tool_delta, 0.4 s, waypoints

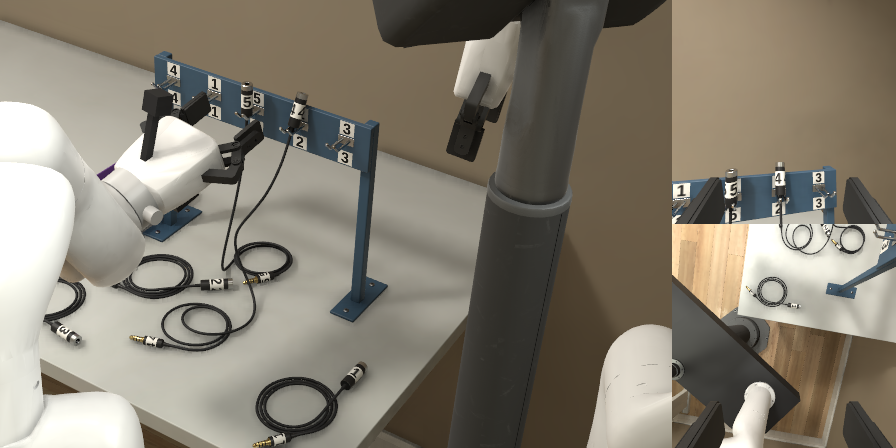R 183 578 1062, -14 99 3, 36 2 93, 89. L -98 675 1229, 65 -32 69, 73 0 -69, 89. Camera 1009, 3 56 83, 100 -6 0

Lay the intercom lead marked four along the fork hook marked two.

done
